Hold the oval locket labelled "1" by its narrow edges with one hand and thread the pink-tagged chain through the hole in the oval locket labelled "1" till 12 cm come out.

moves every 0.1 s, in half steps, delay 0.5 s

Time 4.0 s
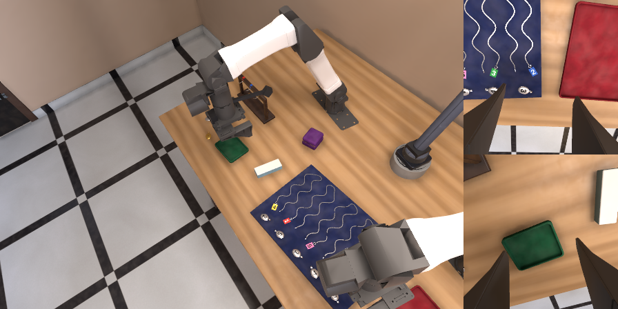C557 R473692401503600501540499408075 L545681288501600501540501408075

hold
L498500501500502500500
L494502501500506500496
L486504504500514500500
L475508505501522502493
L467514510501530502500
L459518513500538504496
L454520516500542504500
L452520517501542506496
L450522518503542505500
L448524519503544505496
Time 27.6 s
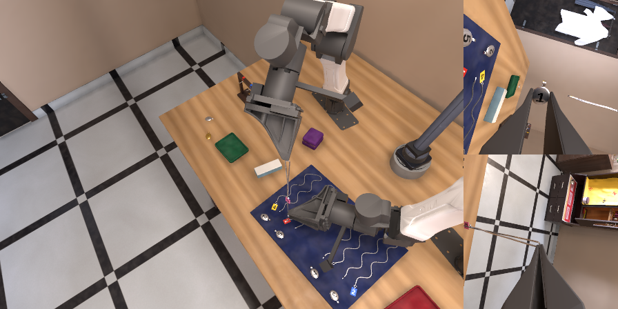C557 R498621326466558426475418448001 L503686330412509546491400503018

L504472511502506511500
L507468512503508512500
L510472513503508512500
L512478512503506510500
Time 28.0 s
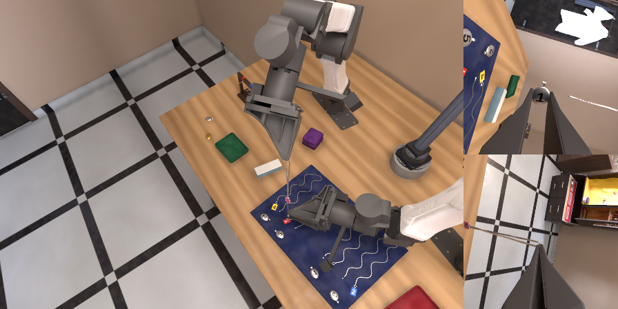C557 R498621326466558426475418448001 L503686330412509546491400503018

R501494502 L509484507502504508500
hold
hold
hold
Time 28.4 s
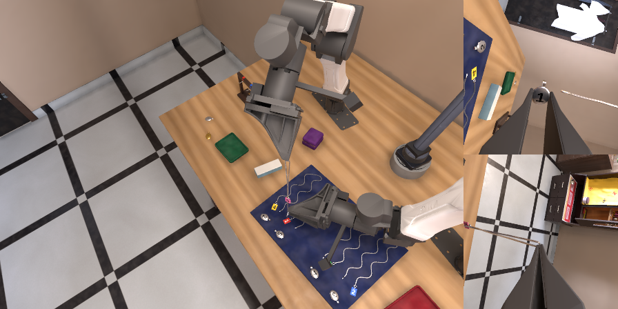C557 R498621326466558426475418448001 L504683332413504549496400502018

hold
hold
hold
hold
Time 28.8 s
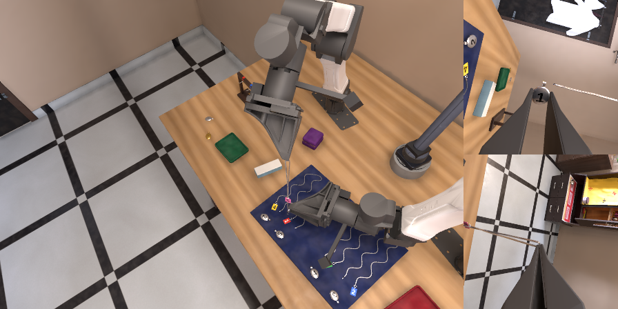C557 R498621326466558426475418448001 L504682332413502550499400501018

hold
hold
hold
hold
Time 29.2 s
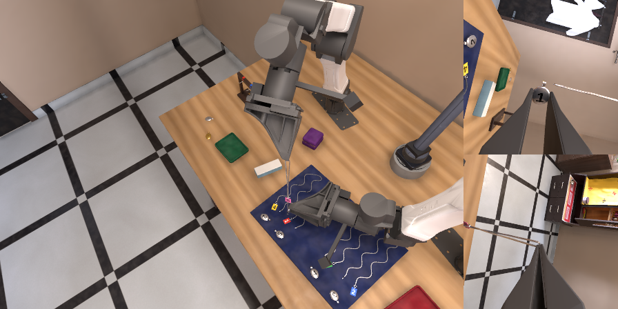C557 R498621326466558426475418448001 L504682332413502550499400501018

hold
hold
hold
hold
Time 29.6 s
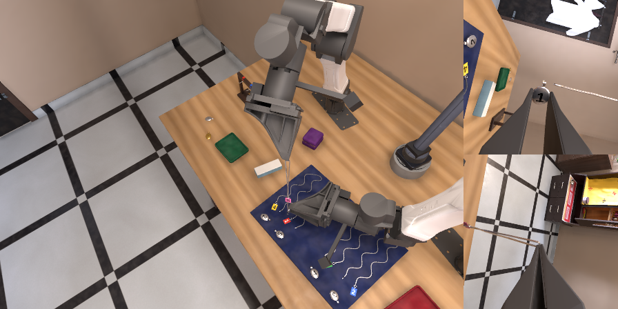C557 R498621326466558426475418448001 L504682332413502550499400501018

hold
hold
hold
hold
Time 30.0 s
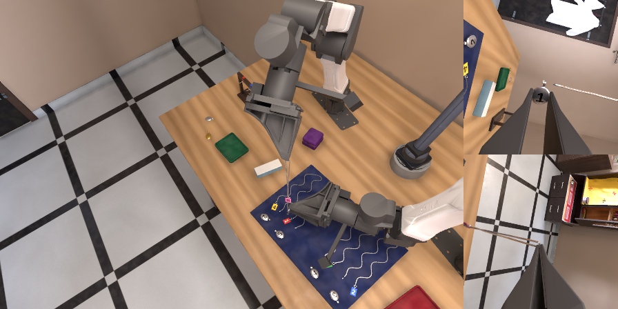C557 R498621326466558426475418448001 L504682332413502550499400501018

hold
hold
hold
hold
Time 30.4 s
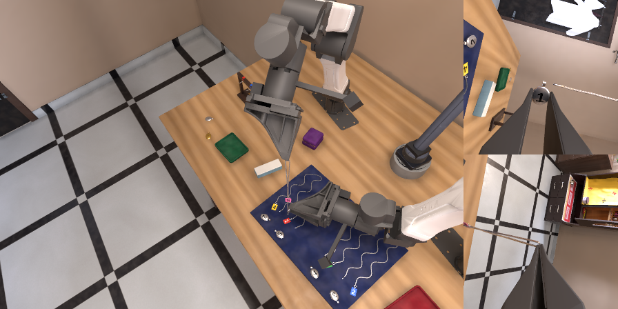C557 R498621326466558426475418448001 L504682332413502550499400501018

hold
hold
hold
L504490502
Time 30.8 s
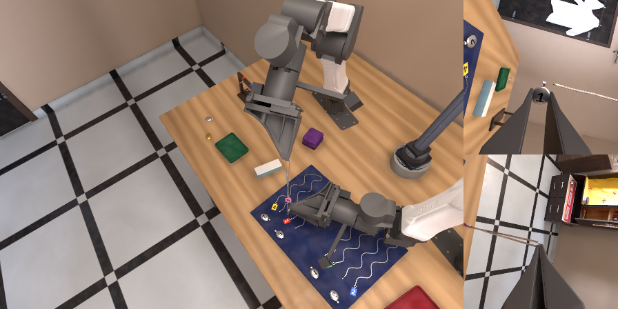C557 R498621326466558426475418448001 L504682332413502550499400501018

L501486502500500504500
L498482501501498506500
L495480499
L496480500501498506500
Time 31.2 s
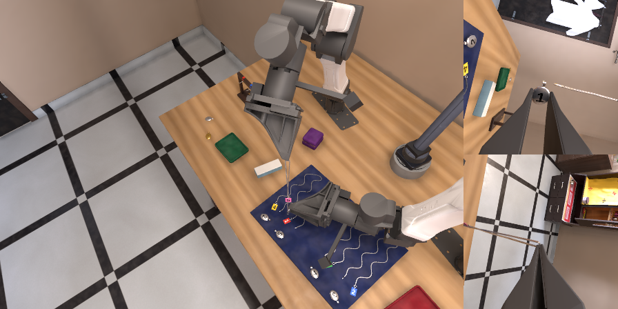C557 R498621326466558426475418448001 L504682332413502550499400501018

hold
hold
hold
hold
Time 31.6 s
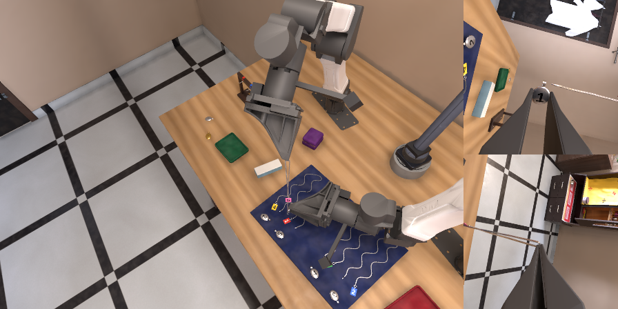C557 R498621326466558426475418448001 L504681332413501549499400501018

hold
hold
hold
hold
